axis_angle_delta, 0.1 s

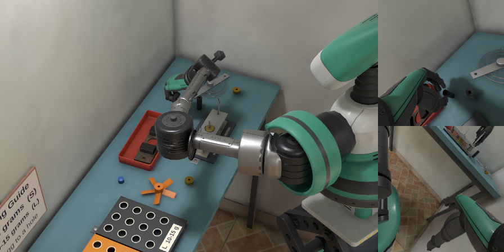R 262 -200 693, 0 0 -100, 71 71 0, 96, tips 15 -12 123, 21 106 124, 4 106 125, -12 107 122, -28 104 102. L 609 157 863, 0 1 -100, -94 -35 0, 20, tips 15 -29 124, 24 -64 125, 6 -64 125, -10 -40 66, -21 -39 60. Base. Camera -554 938 2123, 59 -41 -70, -57 -82 0

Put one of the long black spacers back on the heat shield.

right position: 0.0 0.0 0.0; thumb: 0.0 0.0 0.0; middle: 0.0 0.0 0.0; ring: 0.0 0.0 0.0; little: 0.0 0.0 0.0
left position: 0.1 -0.1 -1.2; rotation: -0.56 -0.82 -0.09 0.1; gripper: 1.7; thumb: 0.0 -0.3 0.0; index: 0.0 0.3 0.0; middle: 0.0 0.3 0.0; ring: 0.0 0.0 0.0; little: 0.0 0.0 -0.1
base: 0.0 0.0 0.0
